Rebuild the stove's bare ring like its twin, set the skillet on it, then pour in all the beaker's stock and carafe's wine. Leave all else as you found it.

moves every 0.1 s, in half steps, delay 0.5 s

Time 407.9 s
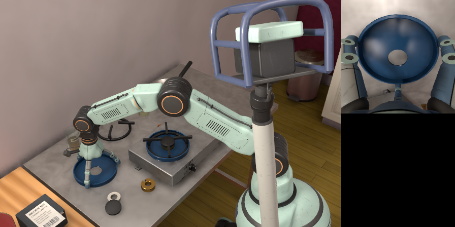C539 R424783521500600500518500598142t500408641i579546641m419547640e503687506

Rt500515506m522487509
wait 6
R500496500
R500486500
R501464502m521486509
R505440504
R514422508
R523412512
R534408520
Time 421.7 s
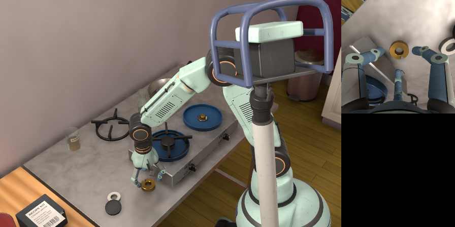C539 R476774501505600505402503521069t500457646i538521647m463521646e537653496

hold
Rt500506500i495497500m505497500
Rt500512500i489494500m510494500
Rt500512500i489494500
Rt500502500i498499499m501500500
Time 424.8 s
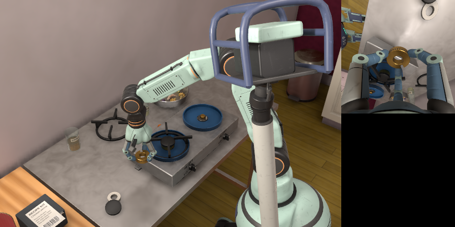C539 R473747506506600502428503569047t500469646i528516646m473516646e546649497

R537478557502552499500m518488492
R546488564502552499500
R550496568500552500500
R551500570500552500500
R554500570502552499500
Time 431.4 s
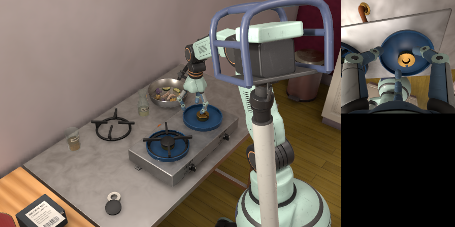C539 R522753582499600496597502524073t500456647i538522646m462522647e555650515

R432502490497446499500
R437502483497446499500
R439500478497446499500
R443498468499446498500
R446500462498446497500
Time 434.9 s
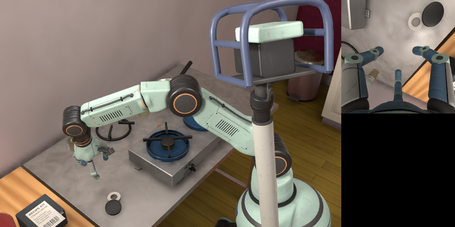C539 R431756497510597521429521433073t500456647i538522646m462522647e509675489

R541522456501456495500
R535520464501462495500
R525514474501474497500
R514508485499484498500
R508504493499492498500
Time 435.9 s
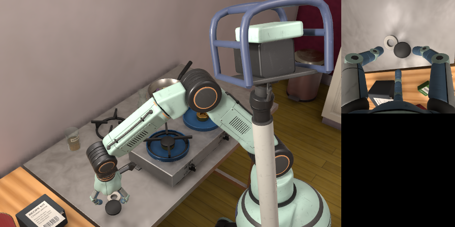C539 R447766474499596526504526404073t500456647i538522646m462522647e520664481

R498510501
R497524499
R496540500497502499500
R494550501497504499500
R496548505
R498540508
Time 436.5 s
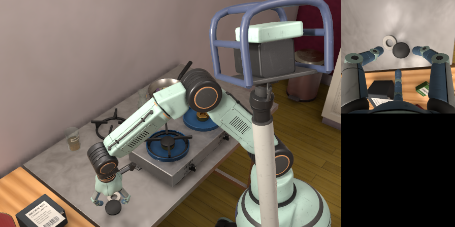C539 R447767473498597526505526404073t500456647i538522646m462522647e520664481

R500530507
R500522504
R501512502
Rm499500500
hold
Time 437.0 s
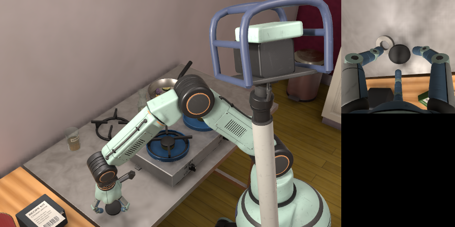C539 R446778474499597525503525403073t500456647i538522646m462522647e516668480

hold
Rt500512500i490494500m510494500
hold
Rt500512500i490494500m510494500
Ri500501500m504498500
Rt500502499i496499499m504499499
Rt500507497i489495497m510495497
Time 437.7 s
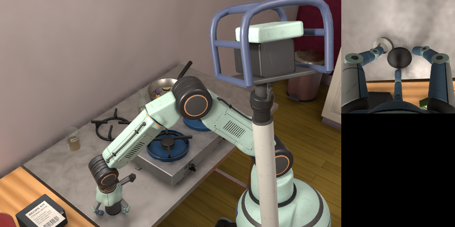C539 R446782475499597525503525403072t500456647i538522646m462522646e514670480

Rt500511495i482491494m516491494
Rt500512496i482491494m517491494
hold
Rm517492495
R500502500
hold
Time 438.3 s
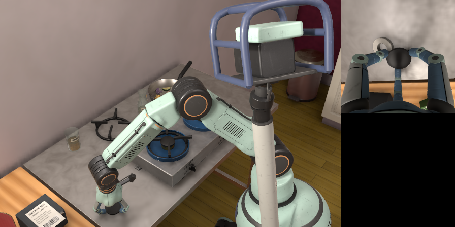C539 R446782475499597525503525403052t500468646i531517646m469517646e514670480

hold
R500504500
R500498500
R500488500
R503466505
R508442514498502501500
R520432530498506501500
R535432549496508500500
R546438564496510500500
R549440569496512500500
R549442569496512500500t500510497m518493494
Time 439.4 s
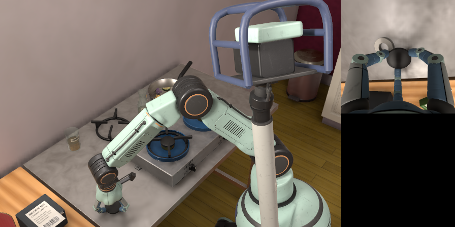C539 R446779475499597525503525403051t500469646i530517646m469517646e515669481

R550444571496510500500
R551448572496510500500
R552450574496512500500
R553454576496512500500
R555458577496512500500
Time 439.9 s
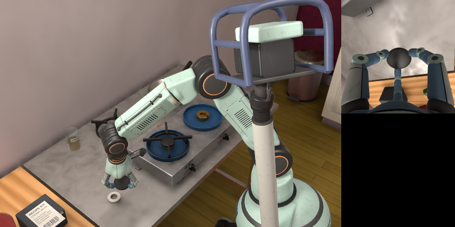C539 R456761489500598521495521402051t500469646i530517646m469517646e530656489

R556464578496512500500
R557472580496512500500
R557482583496512500500
R558492585496512500500
R559500584496510500500
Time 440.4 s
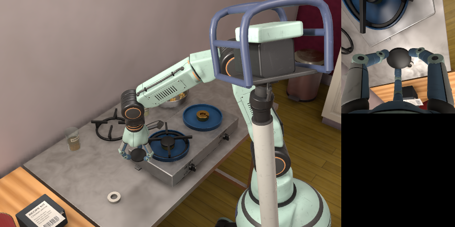C539 R471748509501599516485516402051t500469646i530517646m470517646e548648496

R559504584497510499500
R559506584497512499500
R559508584496512500500
R558508582496510500500
R558510582497510499500
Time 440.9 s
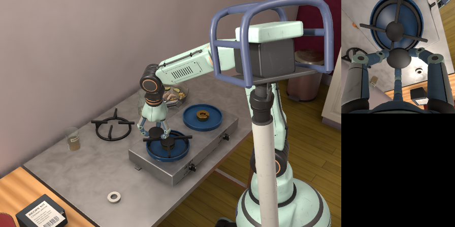C539 R487741531501599510474510404051t500469646i530517646m470517646e561644497

R559512584497512499500
R559512584496512500500
R555510579496510500500
R550510571497508499500
R541508555500508500500
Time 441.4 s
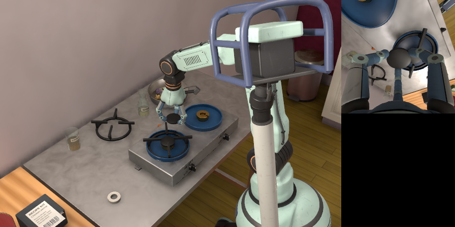C539 R503743554501600505464505407051t500469646i530517646m470517646e562644498

R524506534500506500500
R513502518
hold
hold
Ri482492494m517492494
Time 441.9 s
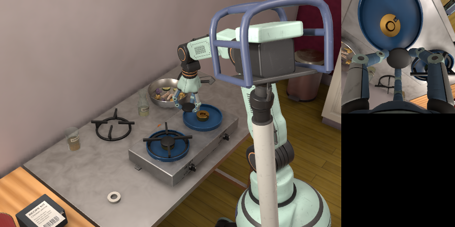C539 R519747576500600500455500411051t500469646i530517646m470517646e558646507

hold
hold
R507504500
R516512500
R527522498498500501500
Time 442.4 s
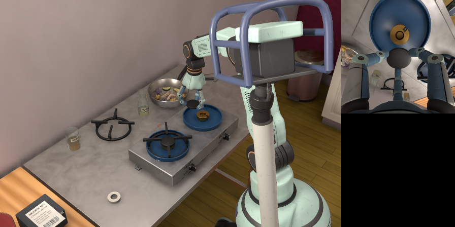C539 R523748581500600500453500412051t500469646i530517646m470517646e557647510

R537528500
R538530499498500501500
R534528499
R521524500
R507520500
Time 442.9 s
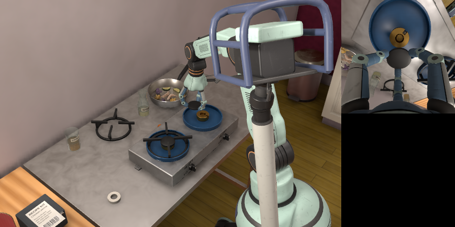C539 R525750581500600500453500412051t500469646i530517646m470517646e557647510

R502518499499500498500
R500514500
R500506500
hold
hold
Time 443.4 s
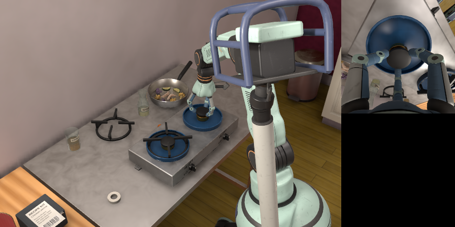C539 R533757580499600499453498412051t500469646i530517646m470517646e558648512

hold
R500500500t500505499i491496498m509496498
Rt500499500i499500500m501500500
Rt500498500i502501500m498501500
R500502500t500496500i503502500m497502500
Rt500488500i509505500m491505500
Rt500477501i520512500m480512500
Rt500468500i527516500m473516500
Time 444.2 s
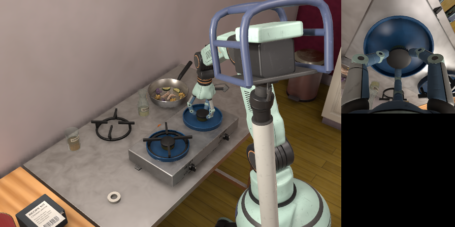C539 R533760580500600498453498412052t500468646i531517646m469517646e557648514

Rt500463500i531519500m468519500
Ri521513500
Ri512507499m488507499
Rt500495499
Rt500498500
hold
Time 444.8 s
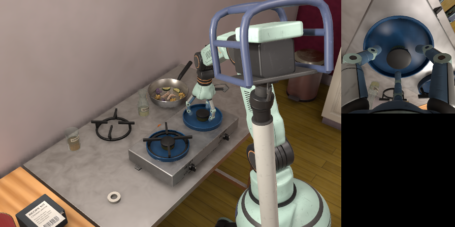C539 R533760580500600498453498412096t500445647i549528647m451528647e557648514

hold
Rt500501500
hold
R500494500
R500484500
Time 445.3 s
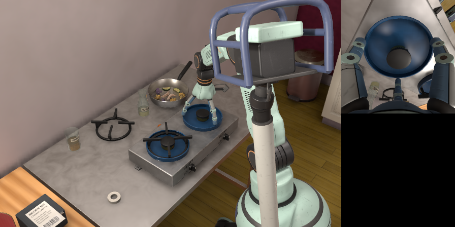C539 R533760580500600498453498412142t500418646i571541647m429541647e557648514

R491468501500502500500
R475454501500508500500
R451456503500518500500
R423472503498528501500
R404486505498532501500
R399492505501534502500
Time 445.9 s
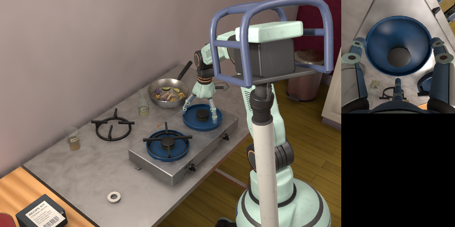C539 R533757580500600498452498412142t500418646i571541647m429541647e558648513

R399492505501536502500
R401492504499536503500
R401496504499534503500
R401498504499534503500
R399502505501536502500
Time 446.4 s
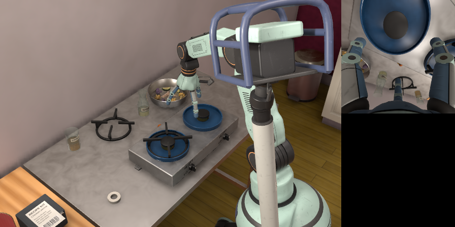C539 R514749581499600498434498425142t500418646i571541647m429541647e555649513

R401508504501536502500
R401514504499536503500
R401518504499536503500
R401522504501534502500
R404524505501534502500
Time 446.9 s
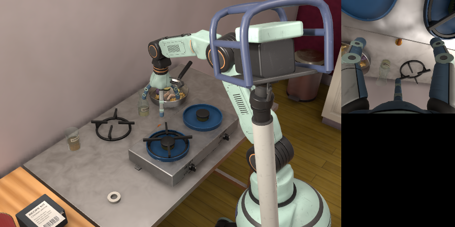C539 R486747582498600499413498451142t500418646i571541647m429541647e543656521

R408524504499534503500
R419522503499530503500
R436518502501522502500
R457512502501514502500
R478506501501508502500
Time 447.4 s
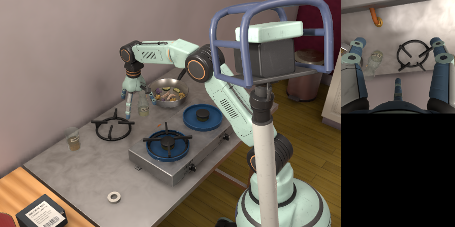C539 R459752584498600500402498483142t500418646i571541647m429541647e527670528

R491502501
hold
hold
hold
hold
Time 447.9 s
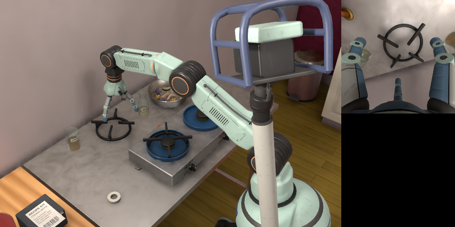C539 R441757584497600500400497505142t500418646i571541647m429541647e514688533

R503512501
R503528501500502500500
R503548501498504501500
R504562500
R504558500500502500500
R503548501
R500536500
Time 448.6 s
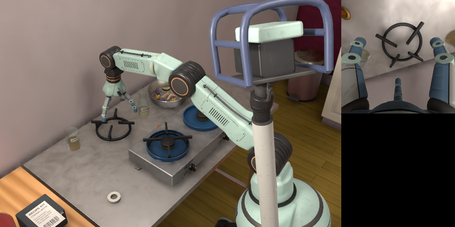C539 R441758584497600501400497505142t500418646i571541647m429541647e513689533

R500526500
R500514500
hold
hold
Rt500502500i498499500m502499500
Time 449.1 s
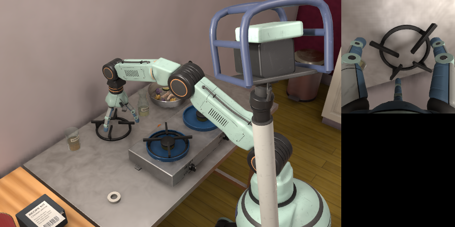C539 R442772585496600500400496508142t500418646i571541647m429541647e513692534

Rt500508503
Rt500524507m502499500
Rt500524506i499499500m502499500
Rt500524505i499499500
R499502498t500525504i499495500m501495500
Rt500525503i500492500m500491500
Rt500525503i501487501m500486501
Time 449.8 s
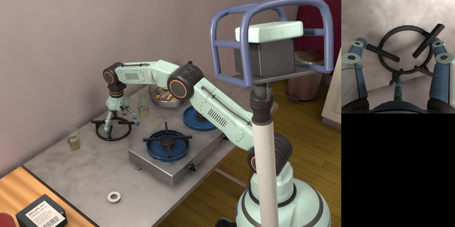C539 R442776585496600500400496508142t500421647i569540647m430540647e512693534

Rt500525503i498484502m504483503
Ri495483504m506482505
Ri492481505m506482505
hold
hold
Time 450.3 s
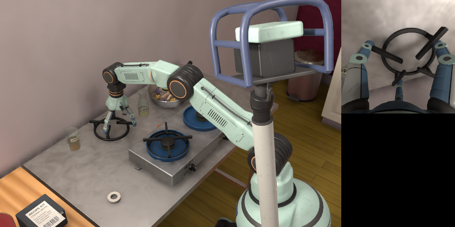C539 R442775584498600500400498508138t500434652i569545645m431545645e512693534

hold
R501500502
R499490503
R499474503
R503446501
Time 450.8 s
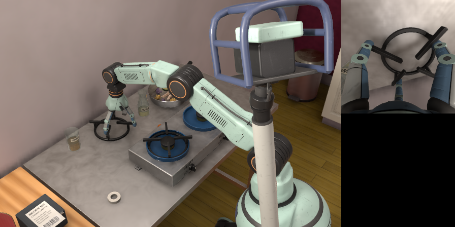C539 R442775584498600500400498508137t500432652i568543646m432543646e512693534

R509424499
R518406499501498502500
R530396499501496502500
R544400500499496503500
R556406500498496501500
R568420498500496500500
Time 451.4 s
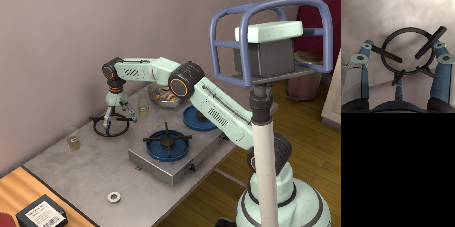C539 R443768584497600500400497508137t500431652i567543646m432543646e513691534

R579432496500496500500
R590446497500494500500
R597460497500494500500
R602478497
R605490498500496500500
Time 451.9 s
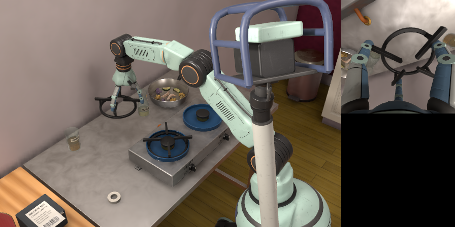C539 R454742584496600500400496504137t500431652i567543646m432543646e522676530

R606498497
R606504497499496498500
R604508496499496498500
R605512498500496500500
R605516498500496500500
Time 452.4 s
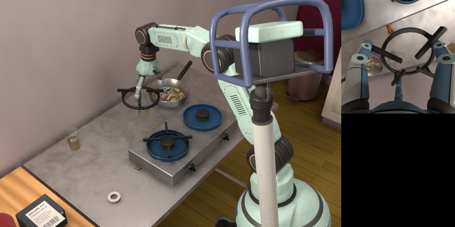C539 R480732583496600500400496500137t500431652i567543646m432543646e540658522

R602520497499496498500
R602526497499496498500
R599528496500496500500
R590528497
R577526497500498500500
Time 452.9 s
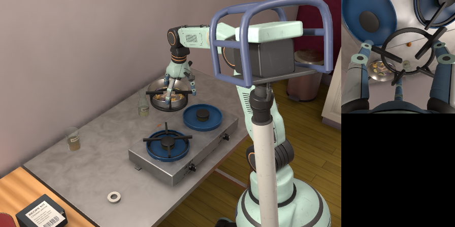C539 R509735582496600500400496496137t500431652i567543646m432543646e554649512

R554518497
R531510498
R513502499
hold
R500496500
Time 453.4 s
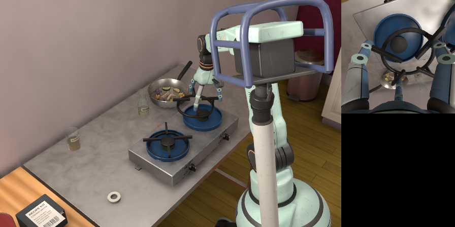C539 R535743581496600500400496492137t500431652i567543646m432543646e561645506

hold
hold
R500506500500498500500
R499516498
R499524498499498498500
R499526498
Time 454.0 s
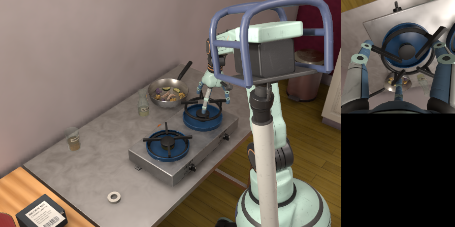C539 R542746581496600500400496492137t500431652i567543646m432543646e562645505

R499522498
R499518498500500500500
R500516500
R500516500
R500512500
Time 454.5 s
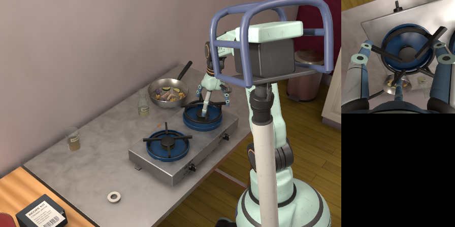C539 R542750581498600499400498490137t500431652i567543646m432543646e561645507

R500510500
hold
hold
hold
Rt500506501i507504498m494503497
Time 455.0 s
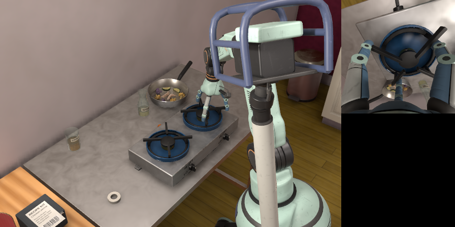C539 R541756581499600499400499490137t500431652i567543646m432543646e560646510

Rt500484493i515508492m486508492
Rt500483492i516508491m484508491
Rt500481491i516507490m484507490
R500504500500500500500t500493497i506501497m495501498
Rt500501501i499497502m501497502
Rt500505503i496495504m505496504
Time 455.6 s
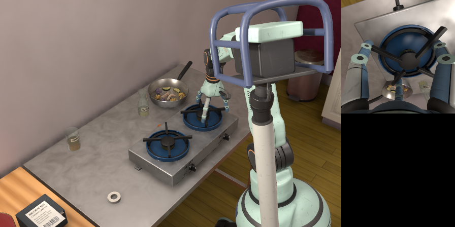C539 R541757581499600499400499490141t500431652i570545646m430545645e560647511

Ri496496503m504497503
Rm502498502
Ri499499501
Rt500501500
hold
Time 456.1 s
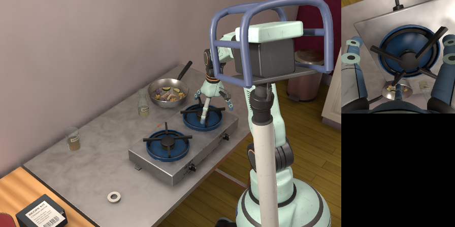C539 R541757581498600499400498490142t500414645i584550638m416550638e560647511

R500498500
R500490500
R500480500
R500466500
R500458500
R500464500
R500474500
hold
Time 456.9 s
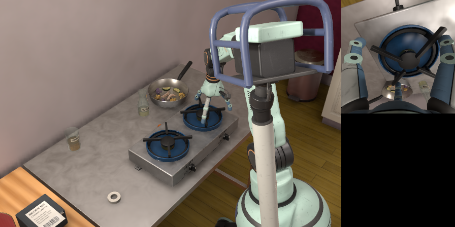C539 R541756581498600499400498490142t500418646i581547641m419547641e560647511

hold
hold
hold
hold
B500497498
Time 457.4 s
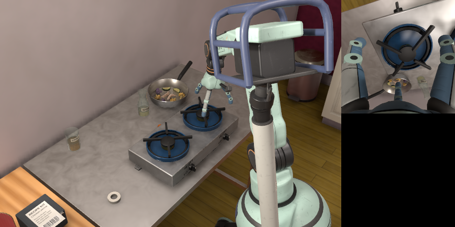C539 R541747581498600499400498490142t500418646i581547641m419547641e562645506

B500492494
R501500502 B500486490
B500481487
B501476484
B501473480
B501469478
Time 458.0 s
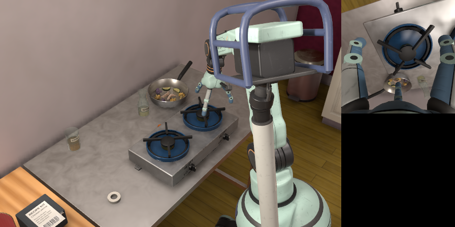C539 R542747581499600499400498491142t500418646i581547641m419547641e562645507

B501467476
R501500502 B501465475
B501465475
B501465475
B501466475
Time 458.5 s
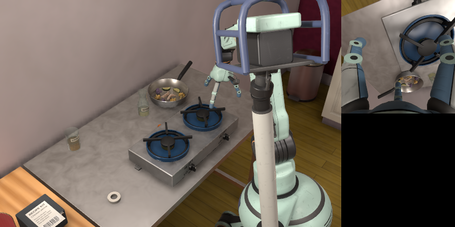C539 R553747594498600499400498497142t500418646i581547641m419547641e568645517

B501468477
B501471479
B501474481
B501478485
B500483488
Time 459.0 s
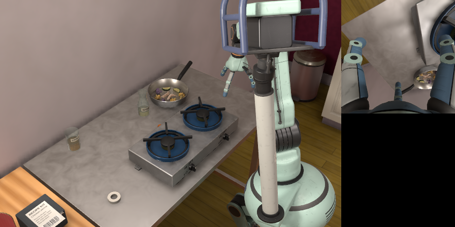C539 R572747614498600500400498507142t500418646i581547641m419547641e578645535

B500488491
B500494495
hold
hold
hold
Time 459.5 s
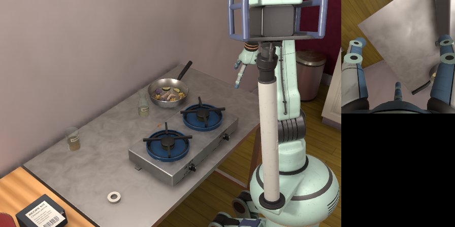C539 R586747627498600500401498514142t500418646i581547641m419547641e588645548

hold
hold
R495500503504498500500
R488502507509496499500
R476502511515490498500
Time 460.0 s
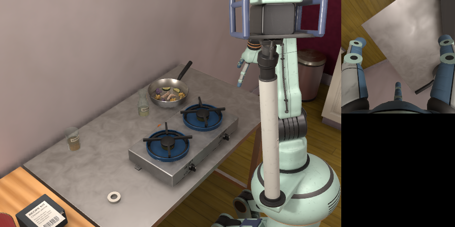C539 R589747628498600500401498515142t500418646i581547641m419547641e591645551

R466504517524486498500
R451506528530480496500
R436508537535472493500
R421510547536468491500
R412510551531466487500
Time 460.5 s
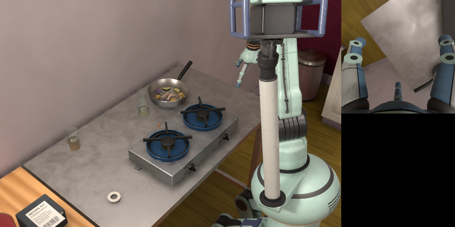C539 R587747630499600504401498512142t500418646i581547641m419547641e590645550

R408512553525464483500
R406512556521464481500
R407512555517464481500
R407512555513464479500
R408512557509466476500
